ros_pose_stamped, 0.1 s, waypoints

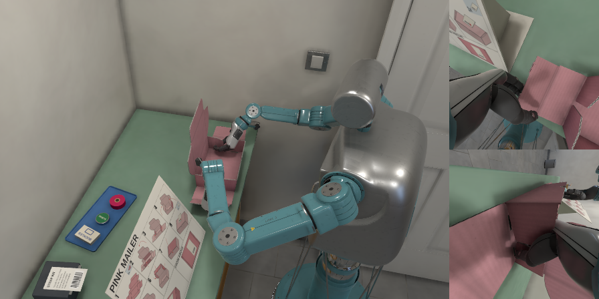R 625 -163 841, 74 13 -66, -29 95 -13, 0, tips 16 39 123, 21 50 125, 3 49 124. L 469 144 893, -9 -66 -74, -10 -74 67, 45, tips 15 -17 125, 21 -77 126, 4 -77 125. Base. Camera 19 1036 2085, 32 -66 -68, -90 -44 1
right_pose: {position: {x: 0.6252, y: -0.1635, z: 0.8406}, orientation: {x: -0.159, y: 0.898, z: 0.000, w: 0.409}}
right_gripper: {position: 0.0000}
right_thumb: {thumb_x: 0.0158, thumb_y: 0.0385, thumb_z: 0.1234}
right_index: {index_x: 0.0212, index_y: 0.0504, index_z: 0.1253}
right_middle: {middle_x: 0.0034, middle_y: 0.0488, middle_z: 0.1239}
left_pose: {position: {x: 0.4686, y: 0.1436, z: 0.8934}, orientation: {x: 0.932, y: -0.065, z: -0.025, w: 0.357}}
left_gripper: {position: 0.0449}
left_thumb: {thumb_x: 0.0154, thumb_y: -0.0170, thumb_z: 0.1245}
left_index: {index_x: 0.0211, index_y: -0.0769, index_z: 0.1258}
left_middle: {middle_x: 0.0036, middle_y: -0.0769, middle_z: 0.1254}
base: {forward: 0.0000, left: 0.0000, turn_left: 0.000}

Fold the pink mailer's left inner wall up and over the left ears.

right_pose: {position: {x: 0.6254, y: -0.1637, z: 0.8318}, orientation: {x: -0.162, y: 0.896, z: -0.002, w: 0.413}}
right_thumb: {thumb_x: 0.0178, thumb_y: 0.0775, thumb_z: 0.1004}
right_index: {index_x: 0.0182, index_y: 0.0258, index_z: 0.1115}
right_middle: {middle_x: 0.0049, middle_y: 0.0407, middle_z: 0.1192}
left_pose: {position: {x: 0.4755, y: 0.1219, z: 0.9248}, orientation: {x: 0.931, y: -0.063, z: -0.024, w: 0.358}}
left_gripper: {position: 0.0438}
left_thumb: {thumb_x: 0.0154, thumb_y: -0.0171, thumb_z: 0.1245}
left_index: {index_x: 0.0213, index_y: -0.0755, index_z: 0.1258}
left_middle: {middle_x: 0.0037, middle_y: -0.0775, middle_z: 0.1258}
base: {forward: 0.0004, left: 0.0002, turn_left: 0.000}
